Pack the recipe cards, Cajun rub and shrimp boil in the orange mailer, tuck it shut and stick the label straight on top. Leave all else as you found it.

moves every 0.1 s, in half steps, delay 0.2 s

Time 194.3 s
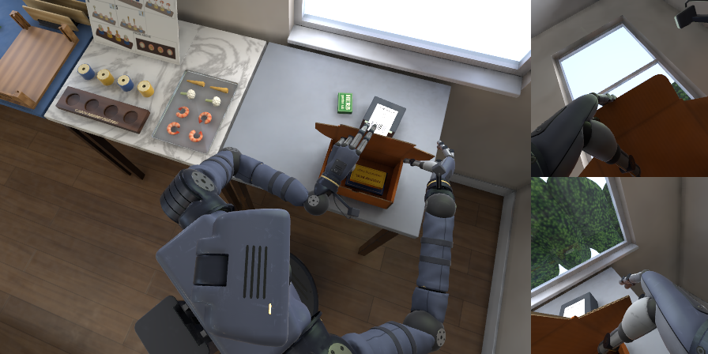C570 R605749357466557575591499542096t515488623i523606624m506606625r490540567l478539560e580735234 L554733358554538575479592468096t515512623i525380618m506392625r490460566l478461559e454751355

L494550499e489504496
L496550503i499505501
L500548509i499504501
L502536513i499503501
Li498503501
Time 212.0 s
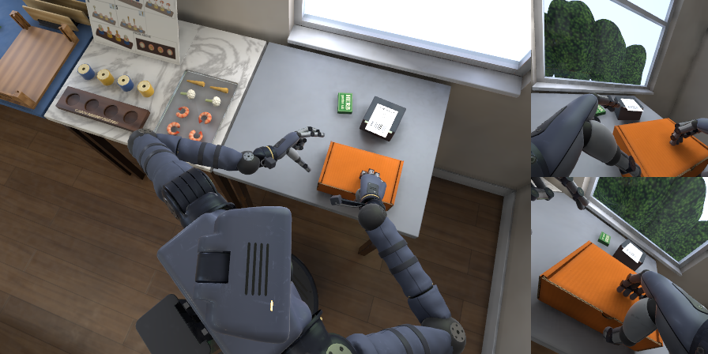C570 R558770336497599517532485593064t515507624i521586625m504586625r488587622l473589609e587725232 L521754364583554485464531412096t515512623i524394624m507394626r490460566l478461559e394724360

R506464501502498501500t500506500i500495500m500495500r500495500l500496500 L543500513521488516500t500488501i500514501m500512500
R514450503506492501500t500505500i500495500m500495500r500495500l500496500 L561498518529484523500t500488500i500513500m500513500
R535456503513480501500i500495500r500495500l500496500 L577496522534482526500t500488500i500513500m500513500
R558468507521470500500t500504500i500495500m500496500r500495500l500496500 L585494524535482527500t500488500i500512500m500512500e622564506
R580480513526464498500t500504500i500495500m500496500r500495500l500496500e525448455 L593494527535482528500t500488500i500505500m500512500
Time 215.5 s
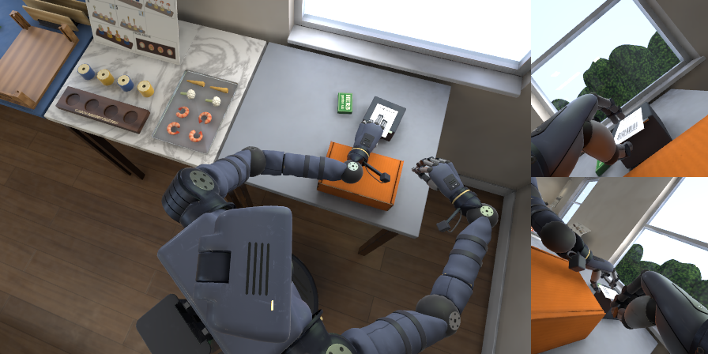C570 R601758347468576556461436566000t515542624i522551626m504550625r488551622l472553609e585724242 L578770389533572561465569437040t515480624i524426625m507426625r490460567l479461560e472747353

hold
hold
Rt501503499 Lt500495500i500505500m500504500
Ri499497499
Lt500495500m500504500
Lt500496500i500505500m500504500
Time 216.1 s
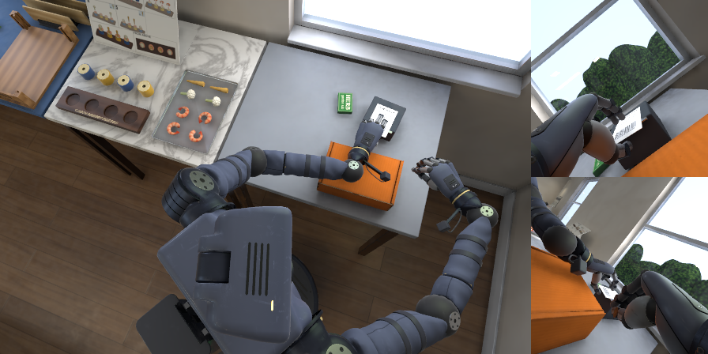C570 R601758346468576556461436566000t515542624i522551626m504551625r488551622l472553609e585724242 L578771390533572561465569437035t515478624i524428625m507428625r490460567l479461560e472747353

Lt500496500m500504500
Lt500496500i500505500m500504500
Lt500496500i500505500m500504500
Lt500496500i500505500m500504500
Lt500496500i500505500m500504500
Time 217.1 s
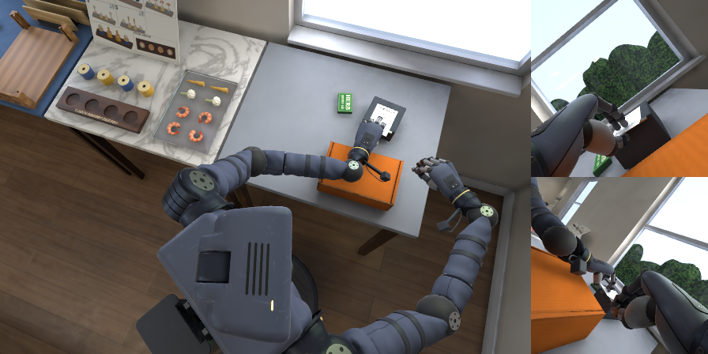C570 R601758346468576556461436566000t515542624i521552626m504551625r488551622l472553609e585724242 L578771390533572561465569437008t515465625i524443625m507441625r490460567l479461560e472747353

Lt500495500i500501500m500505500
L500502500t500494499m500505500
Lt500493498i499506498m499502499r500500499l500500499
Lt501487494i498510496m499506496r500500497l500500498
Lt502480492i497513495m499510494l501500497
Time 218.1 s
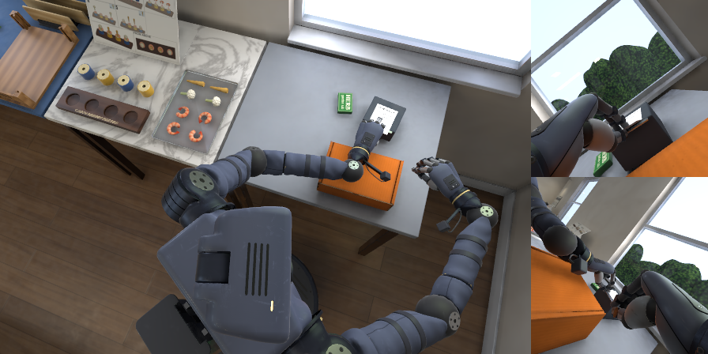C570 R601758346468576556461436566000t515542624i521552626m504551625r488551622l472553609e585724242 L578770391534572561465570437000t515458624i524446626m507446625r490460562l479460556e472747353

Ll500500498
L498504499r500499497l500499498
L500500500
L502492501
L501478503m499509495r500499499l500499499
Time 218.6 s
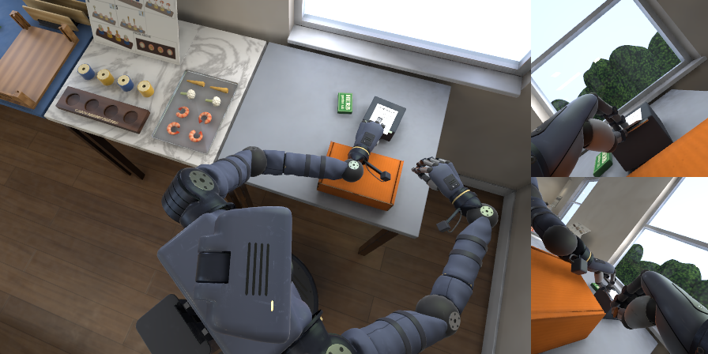C570 R601758346468576556461436566000t515542624i522551626m504551625r488551622l472553609e585724242 L578770391534572561465570437000t515458624i523446626m507446625r490459558l479460552e472747354

L502464505e501488514
L502458505e502484517
L503454506r499499499
L505452507
L506452510
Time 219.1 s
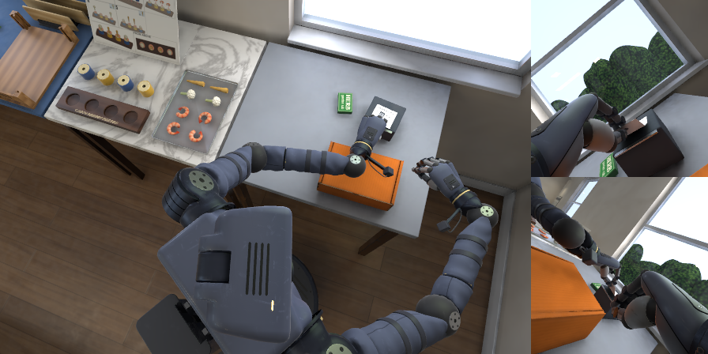C570 R601758346468576556461436566000t515542624i522551626m504551625r488551622l472553609e585724242 L579764392533572561465569437000t515458623i523448626m506447624r490458557l478458551e473745356

L506450510
L504448509
L503446504
L497444494501500498500e507484513
L488452473501496498500e503492506
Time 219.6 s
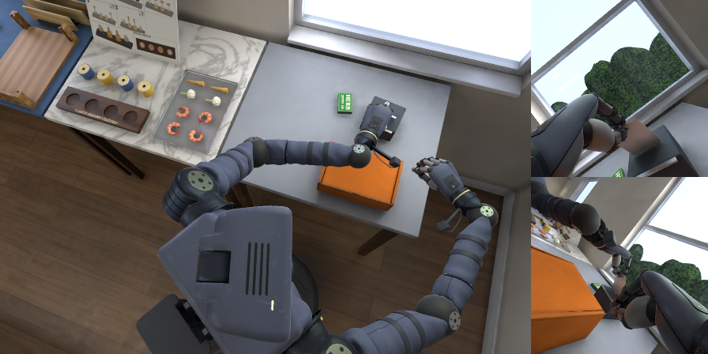C570 R601758346467576556461436566000t515542624i522551626m504551625r488551622l472553609e585724242 L580749394533572561465569437000t515458623i523448626m506447624r490458556l478458551e475742359

L477464451504494497500
L468476425505492498500
L461486410506488497500
L458496403506488497500e507528463
L459504401505490498500e507526463
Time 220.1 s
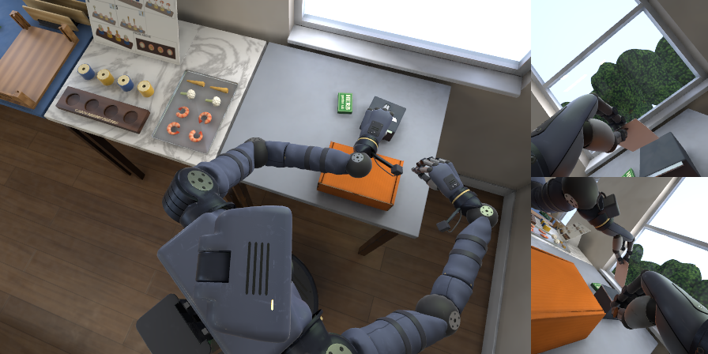C570 R601758347467576556461436566000t515542624i522551626m504551625r488551622l472553609e585724242 L575739382532570564469572437000t515458623i523448626m506447624r490458556l478458551e475742358

L458512403505490498500e506528457
L457520405505490498500e505528455
L459524409505492498500
L466522421503492499500e497532443
L477516443503494499500e492534441
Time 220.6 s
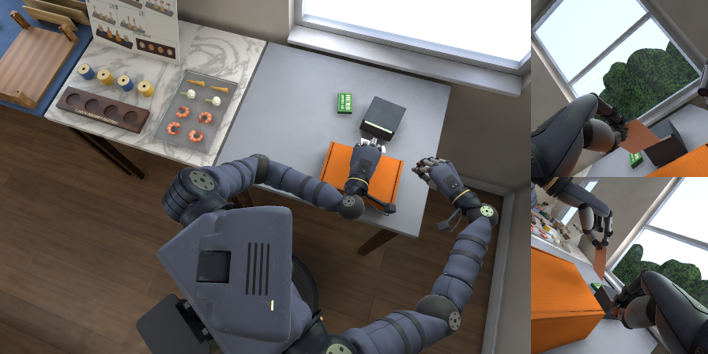C570 R601758346467576556461436566000t515542624i522551626m504551625r488551622l472553609e585724242 L564741357527566570476576439000t515458623i523448626m506447624r490458556l478458551e477749348

L485510466e490526453
L492504486e493514476
Lt502485494m499509495r500499500
L500500500
hold
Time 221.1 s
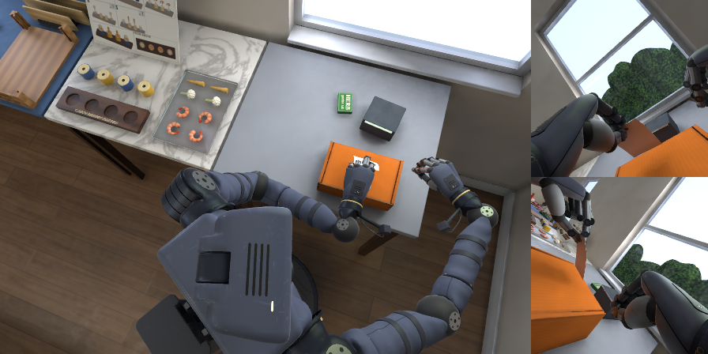C570 R601758346467576556461436566000t515542624i522551626m504551625r488551622l472553609e585724242 L559744346525564572479577439000t515458623i523448626m506447624r490458556l478458551e475756336

R495500502 L501504498
R483500509 L499510497503498499500
R466500520 L497520496505500498500
R441500536 L496536495509500496500
R428500542500498500500e493508505 L497546494514500496500
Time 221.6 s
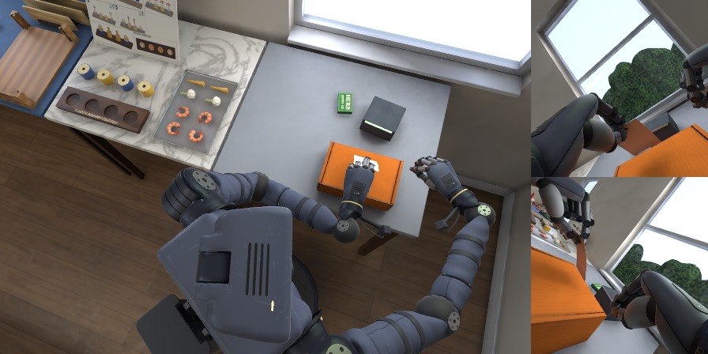C570 R599758348468576556461436566000t515542624i522551626m504550625r488551622l472553609e585725242 L559745346525563573479578440000t515458623i523448626m506447624r490457556l478458551e475756336

R438500537 L497548489515500494500
R460498523500500500500 L495548488515500494500
R481500510 L495542488512500495500
L497534489508500498500
L498522492
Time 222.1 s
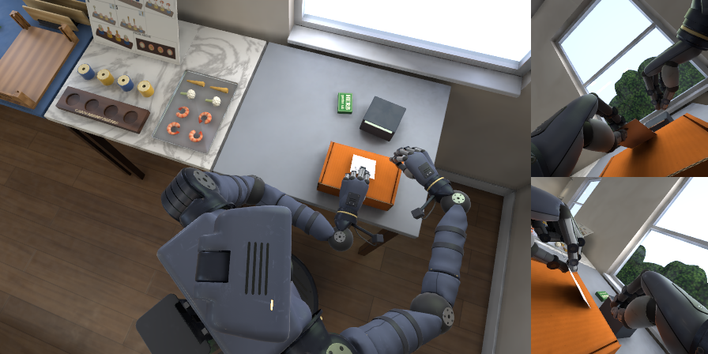C570 R585758356467577555461436566000t515542624i522551626m504551625r488551622l472553609e583727243 L558757344528553580483585450000t515458623i523448625m506447624r490457556l478458551e471758334

L498514495
hold
hold
hold
R490502501 L500502500497500501500
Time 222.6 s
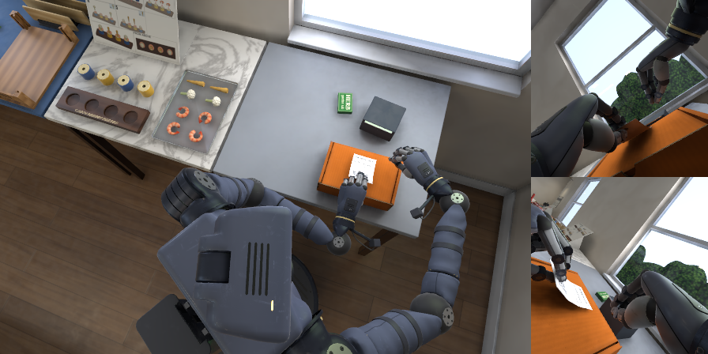C570 R585758356467577555461436566000t515542624i522551626m504551625r488551622l472553609e583727243 L558761342528550582483586452000t515458623i523448625m506447624r490457556l478458551e470759332

R478504502 L499504502495500502500e502498505
R460506503 L499508502489500503500
R444510506 L499510502485500506500t502486495i498510496
R433512506 L500512500482500508500
R434514504 L500512500481500505500
R443518503 L501510503484500505500
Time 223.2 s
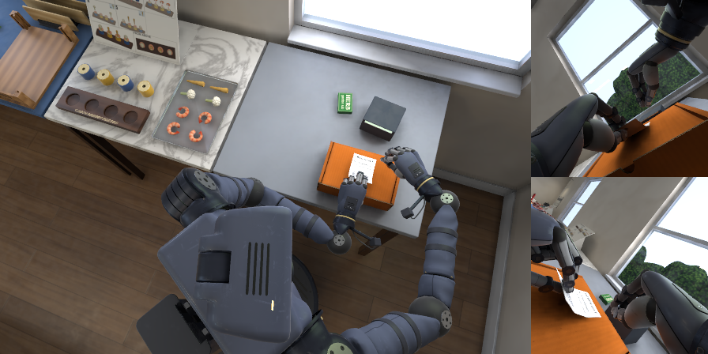C570 R577759357467577555461436566000t515542624i522551626m504551625r488551622l472553609e582729241 L558763342527557578481582446000t515458623i523448625m506447624r490457556l478458551e470759332

R454524500e492512493 L500508500489500503500
R469524499t500503499 L500504500
R483526497
R492524498
R497522498
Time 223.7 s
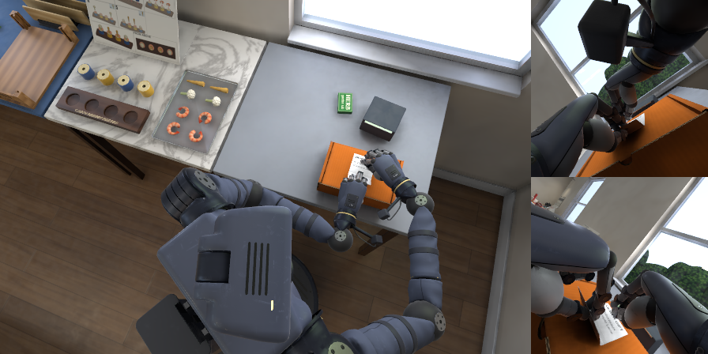C570 R563765357467577555461436566000t515542624i522551626m504551625r488551622l472553609e580733239 L558766342524567570479574437000t514458624i523448626m506447624r490457556l478458551e469760331

R498516499
R498514499t502513495i499490496m500496499
R499512502t504524487i498483492m501492496
Rt505529483i498480490m501490495
Rt505524486i499482491m501492495
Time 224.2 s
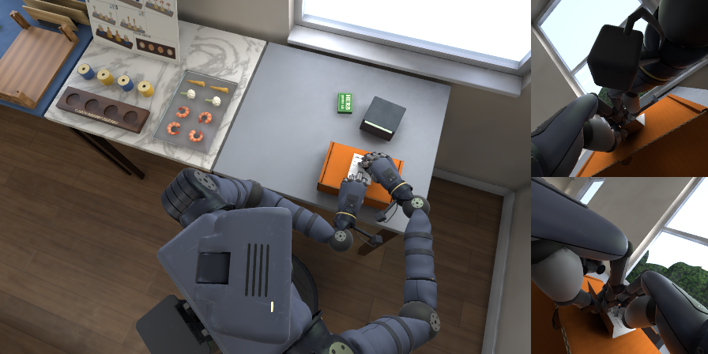C570 R562768356467576556461435565000t514546622i522552626m504551625r488551622l472553609e578736239 L558766342524567570479575437000t514458624i523448625m506447624r490457556l478458551e469760331

Rt504517491i502481492m501493496r500496500l500496500
R500506500t504512494i502484494m501495497 Lt502489496i499507497m499507496
Rt503506498i502487496m501496499 Lt501496499i500502499m500502499
R500506500t503507497i499491496m500496498r500503499l500502500 L502498501t500501500i500499500m500499500
Rt502502500m500497499r500499500l500499500 Lt500502500i500498500m500498500
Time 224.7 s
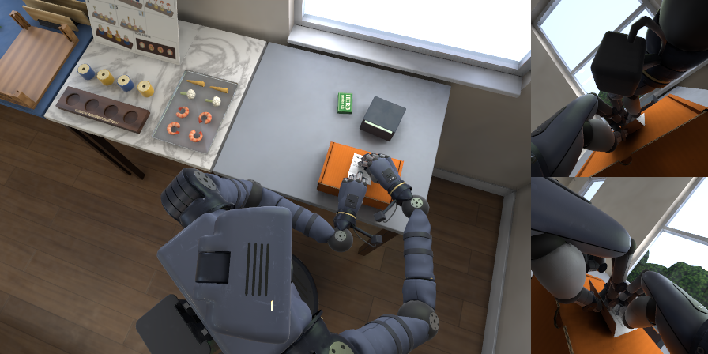C570 R562769357467576556461435565000t513548621i521552626m504551625r488548622l472550610e578736239 L558766342525567570479575437000t514458624i523448626m506447624r490457556l478458551e469760331

Rt502500501i497495498m500498499r500499500 Lt500503500i500497500m500497500
R502508501 Lt500504500i499495500m500495500
Ri499498499m501497499r500503500l501503500 Lt501507500i499492500m500494500r500502503l500501501
Rt503502500i499497499 Lt501508500i500494500m500496501r500503504l501502505
Lt502507500m500497501r500502507l500501504
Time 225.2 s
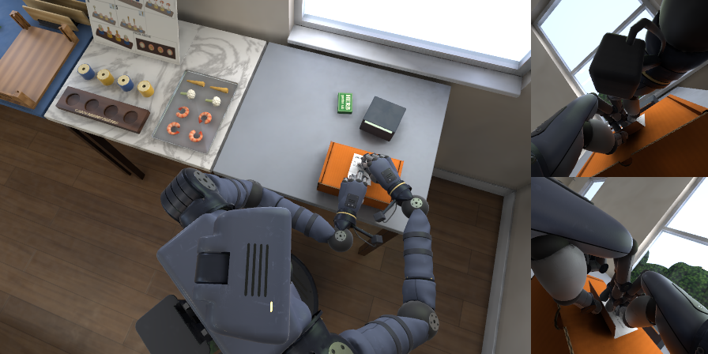C570 R562769357467576556461435565000t512548622i521548625m503552626r488547622l472549610e578736239 L558766342525567570479575437002t514462624i524446625m506444624r490457556l478458551e469760331

Rt504503499i499495498m500495498 Ll500501503
Rt504504498i499493497 Lt502502500r500500504l500500502
Rt504505498 L501498503
R502510501t503503499i499491496r500496500l499498500 Lr500500502l501500502
Rt503499501i499493498m501497498l500496500 L503496504499500502500t502499501
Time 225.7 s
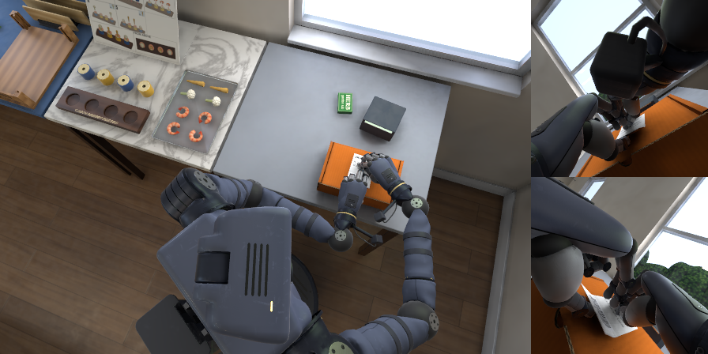C570 R562769357467576556461435565000t513549621i521551626m503553626r488551622l473552610e578736239 L558766342525567570479575437017t514471624i524439625m506439625r490460564l478460556e469760331

L503496504l500500502
Lt501498500
L500500500l500500501
L498500495t501498500
L497500489
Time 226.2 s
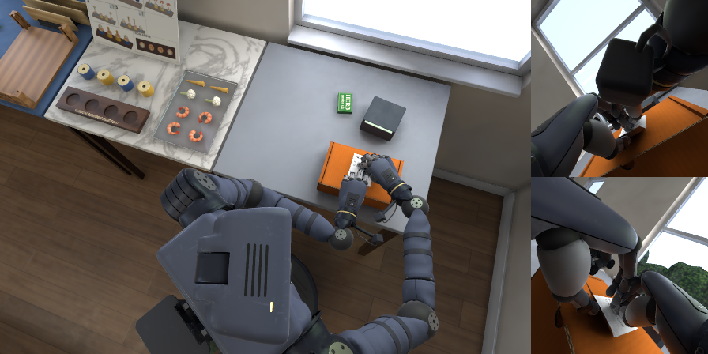C570 R562769357467576556461435565000t513549621i522550626m504553626r488547622l473549610e577736239 L558765343524567570478574437017t515470625i524439625m506439625r490460566l478460559e469760331

Rr500499499 L496498486t501498500
L496498486
L495496484t500498499
L496496482
L496496482t499498499
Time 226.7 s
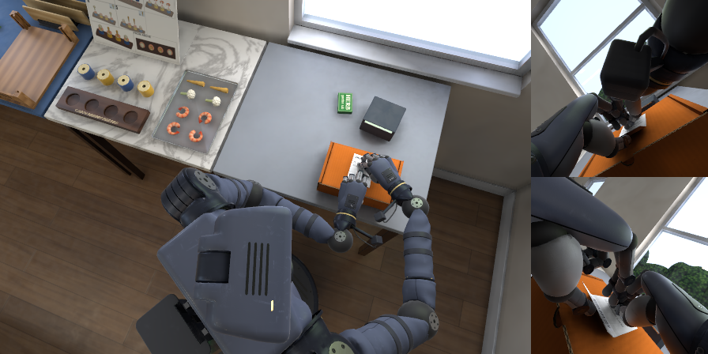C570 R562769357467576556461435565000t513549621i522551626m504553626r487546621l473548610e578736239 L557765341524567570478574437015t516469625i524439625m506439625r490460566l478460559e469760330

L495498484
L494498485t499500500
L494498485e494508485
L493498480e492510477
L492498477e491510475
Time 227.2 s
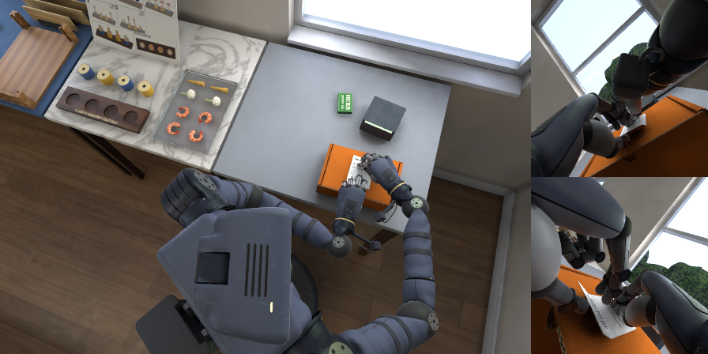C570 R562769357467576556461435565000t513549621i522550626m504553626r488546621l473548610e577736239 L556764337524567570478574437013t515467624i524439625m506439625r490460566l478460559e469761328

L494496483e495506481
L497498489
hold
hold
hold
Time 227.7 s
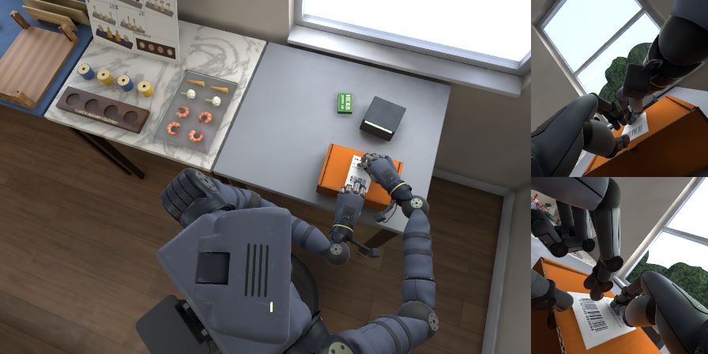C570 R562769357467576556461435565000t513549621i522550626m504553626r488546621l473548610e578737239 L554764332524567570478574437014t515467624i524439625m506439625r490460566l478460559e468763323

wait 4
R502502501 L490498506503504499500
R501494503 L474492510506510497500
R504484509t503500500i499496498r500504500l500503500 L448484515512516495500
R505478516t503502499i499496498m500496498l500504500 L428480519516522493500e405502555
R504490518t503504499i499496498 L410478525517524491500e379496556
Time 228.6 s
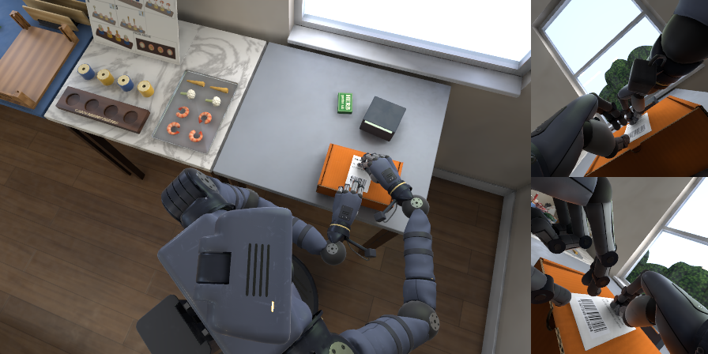C570 R562768357467576555461435566000t512548622i522550625m504553626r488546621l473548610e578736239 L552763333527565571477576439014t515467624i524439625m506439625r490460566l478460559e464763326

R502508517t503504499i499494498m500495498 L401480530517522491500e374480565
R503518511t504505499m501495498 L396484531515520490500e376462575
R503520504t504506498i499493497 L396488531513520489500e380446575
Rt504507497i498493497r500499500 L404490529512518491500e391438568
R499502497t503499500i499497498m500497498r500501500 L417490525511514492500e412438554
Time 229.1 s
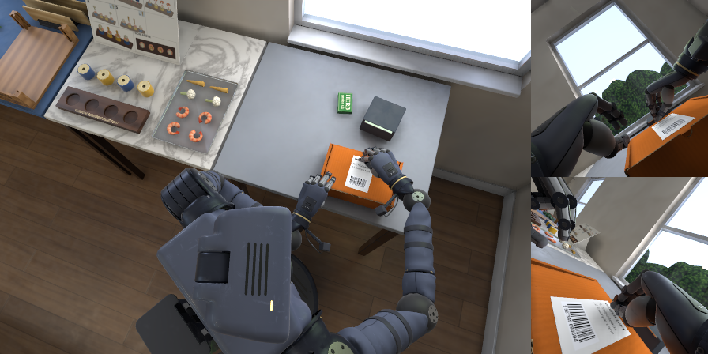C570 R563768361467577555461436566000t512548622i522550625m503552626r488550621l473552610e577735243 L529757339546552572472585456014t515467624i524439625m506439625r490460566l478460559e435759342

R498490495t504509497i498491497m501494497r500499500 L445494517507508495500e445456533
R496480486t504510496i499490496m501493497 L472498509504504497500
R492478470t505511495m501493497 L491500504
R486488455t504509496i499491496m500494497 L498500499
R485502457t504506498i499496498r500501500e511500456
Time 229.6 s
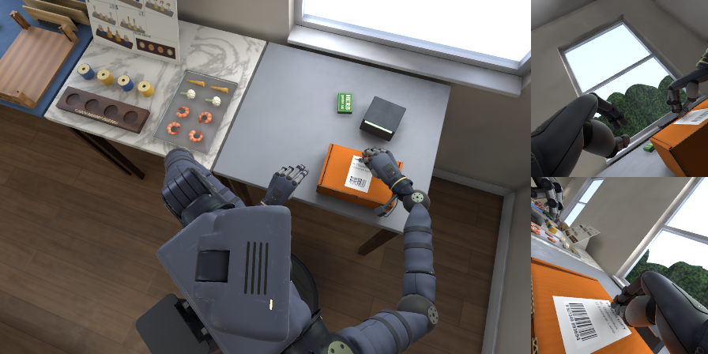C570 R563767360467577555461436566000t512549622i521550625m504553626r487549621l473552610e578735242 L511755345557544569472590466014t515467624i524439625m506439625r490460566l478460559e414746354

R488514468t505510497i499495498m501494497r501500500
R494520485m501494497
R497522496t504503499i499498499m501496498r500501500
R500514500t502496501i500502501m500498499
R498504499t502494501i501502501
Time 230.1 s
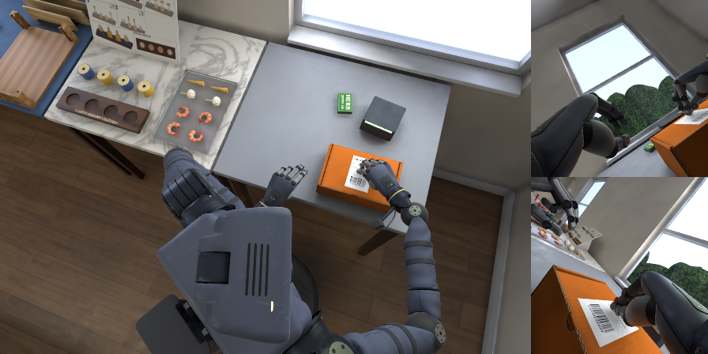C570 R560768351467577555461436566000t512548622i521548625m504553626r488549621l473552610e580736232 L511755344557544569473590466014t515467624i524439625m506439625r490460566l478460559e414746354

R497494496t503504498i500496498m500495498
R497482489t505521489i498485493m501490495r500498499
R493478476t505523488
R487484461t507523489i499486493m501490495r500498499
R486500460t509524488i502486493m501488494
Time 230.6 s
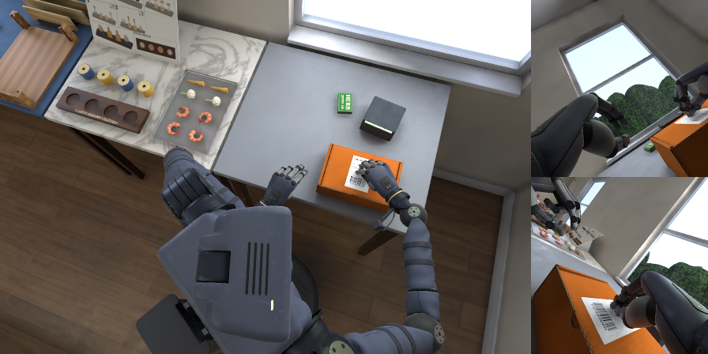C570 R559767350467577555461436566000t511548621i520548625m503552626r488550621l473552610e580736231 L511755345557544570473590466014t515467624i524439625m506439625r490460566l478460559e414746354

R489514471t509524487i501486493r500499500
R494522485t507517491i501490496m502490495
R497522496t505509496i501495499m503493497r500501501
R500516500t503502498i499500500m502495497r500502501
R500508500t500494502i498501500m501498499l500497500
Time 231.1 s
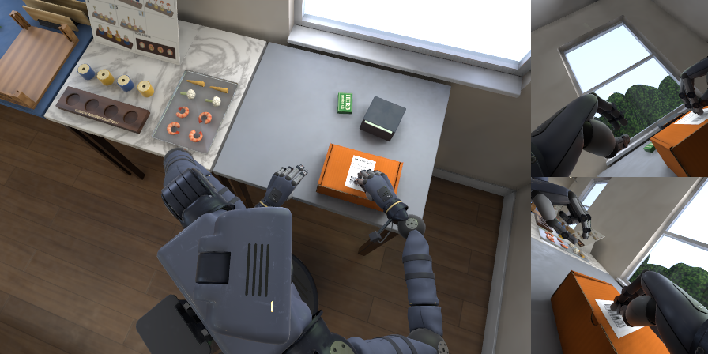C570 R557768342467577555461436566000t512551621i522545623m502553626r488547620l473552610e580737223 L511755344557544570473590466014t515467624i524439625m506439625r490460566l478460559e414746354

Rt500493502
Rt500494502i500499500
Rt499494501
Ri501500500
hold
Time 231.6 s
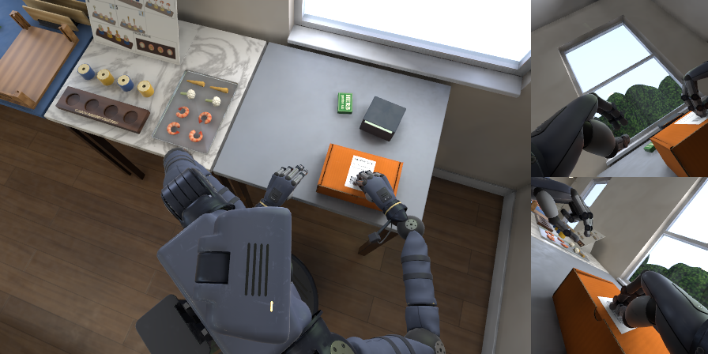C570 R557769342467576556461435565000t513550620i523546624m503552626r488549621l473550610e579738223 L510755344557544570473590466014t515467624i524439625m506439625r490460566l478460559e414746354

Rt498495501i501501500
hold
Ri501502501
Ri502503501
hold
Rt497495501
hold
R498508499i502503501
hold
R498504499t497493501i502506502m500501500r500503501l499502500e506494501 Lt500509500i500491500m500492500
R498498499t496483502i504514504m500509500r499512501l498511501 L500500500t500513500i500487500m500487500
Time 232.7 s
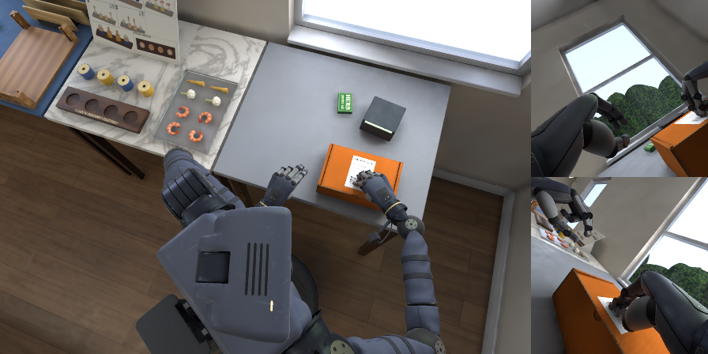C570 R557769342467576556461435565000t513547619i524545624m503552626r488549621l473549610e579738223 L510755345557544570473590466014t515467624i524439625m506439625r490460566l478460559e414746354

R501482498t496473502i504526505m500519500r500517501l499523501
R507466495t499474503i500527503m500521501r500518500l500521500
R518456487t502478502i498519500m501513499l501512499
R530450480t504488502i499506498m501506499r500509499l501507499
R543450472t503498501i499507498
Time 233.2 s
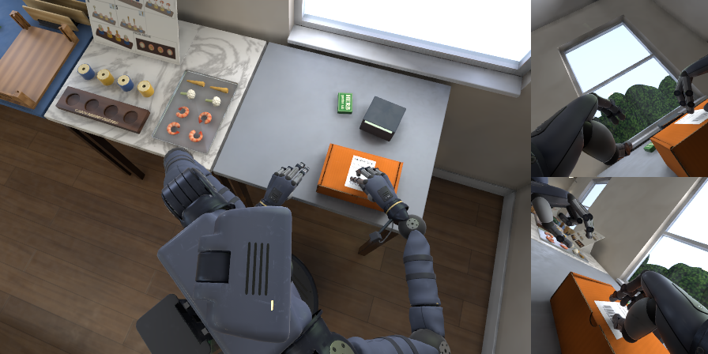C570 R557766341467577555461436566026t510526621i527565629m503569626r487566622l471569611e582735222 L510755345557544570473590466039t515480624i524426625m506426625r490460566l478460559e414746354

R553454463t501502501i498503498m500501500r500503500l501503499e519468467
R561460456t500504501e516468463
R571464450t501502501i497499499e512472463
R578470447e509478464
R580474444t501501500e507480467
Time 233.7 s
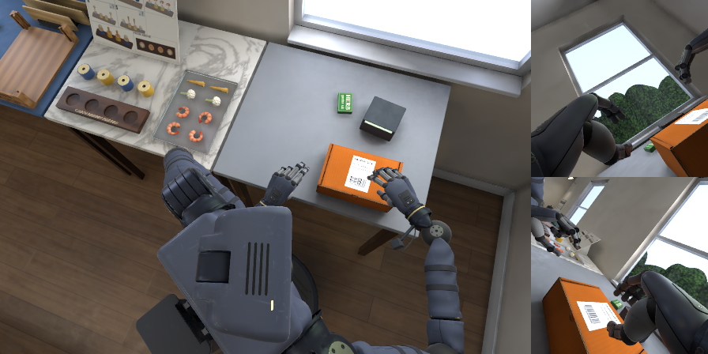C570 R567755334467577555461436566043t513517623i524576627m504575625r487575621l473576609e587727214 L510755345557544570473590466040t515480624i524426625m506426625r490460566l478460559e414746354

R579476445e507480472
R575476448t501501500i499499499e505480478
R560482458e504484484
R541488472
R522494485
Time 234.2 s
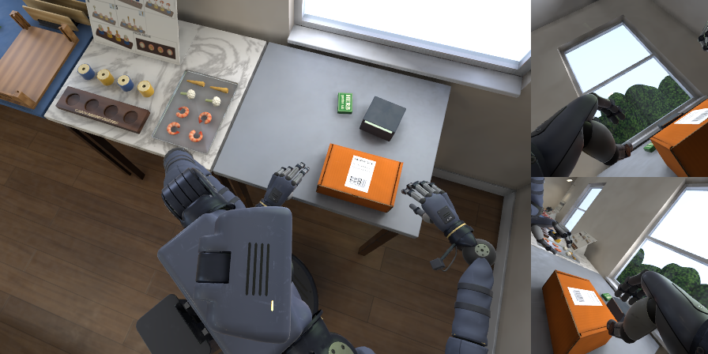C570 R590746319467576555461436566041t514519624i522575626m504575625r487575622l473576609e588721206 L511755344557544569473590466040t515480624i524426625m506426625r490460566l478460559e414746354

hold
hold
R500500500
hold
hold
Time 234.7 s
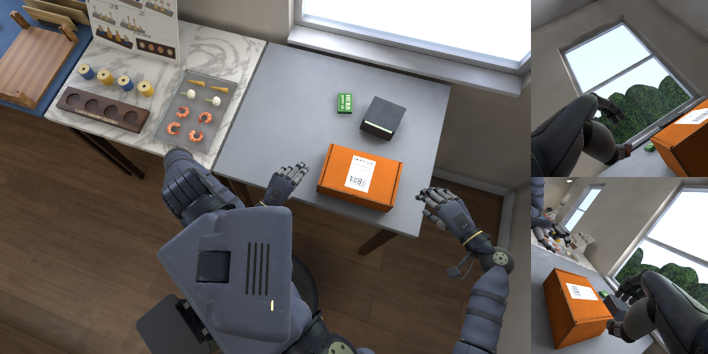C570 R596744315467577555461436566040t515519624i521574625m504575625r487575622l473576609e589720204 L511755345557544570473590466040t515480624i524426625m506426625r490460566l478460559e414746354

hold
hold
hold
hold
hold
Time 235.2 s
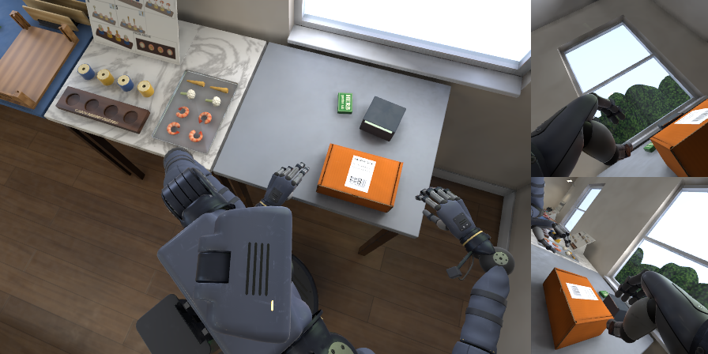C570 R596744315467577555461436566040t515519624i521574625m504575625r487575622l473576609e589720204 L511755345557544570473590466040t515480624i524426625m506426625r490460566l478460559e414746354

hold
hold
hold
hold
hold
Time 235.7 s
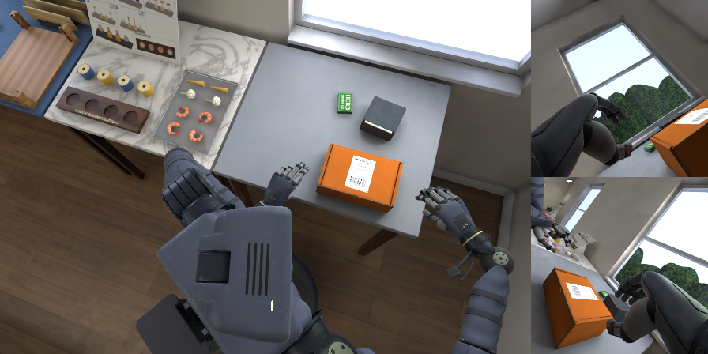C570 R596744315467577555461436566040t515519624i521574625m504575625r487575622l473576609e589720204 L511755345557544570473590466040t515480624i524426625m506426625r490460566l478460559e414746354

done
